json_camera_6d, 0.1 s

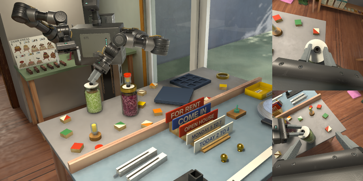R -388 -171 1492, 26 91 -32, -95 18 -26, 110. L -253 -59 1469, -57 82 -3, -51 -33 79, 36. Base. Camera 737, -6 -91 -41
{"right": {"position": [-0.388, -0.171, 1.492], "rotation": [0.176, -0.373, -0.911, -0.949, 0.181, -0.257], "gripper": 0.110}, "left": {"position": [-0.253, -0.059, 1.469], "rotation": [-0.644, -0.463, -0.609, -0.514, -0.328, 0.793], "gripper": 0.036}, "base": [0.000, 0.000, 0.000]}

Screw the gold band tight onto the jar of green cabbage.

{"right": {"position": [-0.387, -0.170, 1.492], "rotation": [0.176, -0.379, -0.909, -0.948, 0.185, -0.260], "gripper": 0.110}, "left": {"position": [-0.233, -0.082, 1.467], "rotation": [-0.614, -0.438, -0.657, -0.568, -0.332, 0.753], "gripper": 0.076}, "base": [0.000, 0.000, 0.000]}
